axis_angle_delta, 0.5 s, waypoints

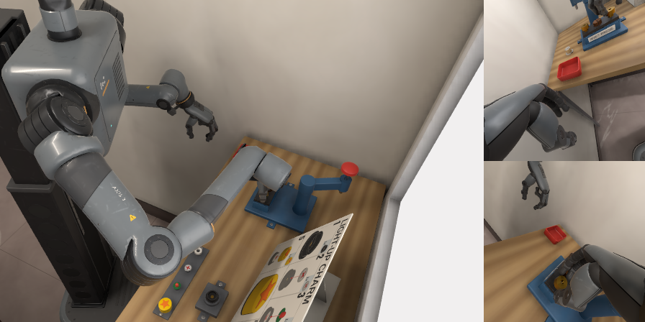R 517 -48 86, 0 -1 -100, 18 98 -1, 31, tips 17 23 123, 26 71 125, 6 70 124, -13 41 66. L 313 236 43, -10 -1 -99, -99 -5 11, 40, tips 17 -18 123, 26 -75 124, 6 -75 125, -13 -40 67. Base. Camera 386 -759 932, 6 70 -71, 100 -2 6

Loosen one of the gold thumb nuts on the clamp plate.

right position: -0.1 0.3 0.1; rotation: 0.01 -0.01 -1.00 62.7; gripper: 3.1; thumb: 0.0 0.0 0.0; index: 0.0 0.0 0.0; middle: 0.0 -0.1 0.0; ring: 0.0 0.0 0.0
left position: 0.0 0.0 0.0; gripper: 4.1; thumb: 0.0 0.0 0.0; index: 0.0 0.0 0.0; ring: 0.0 0.0 -0.1
base: 0.0 0.0 0.0
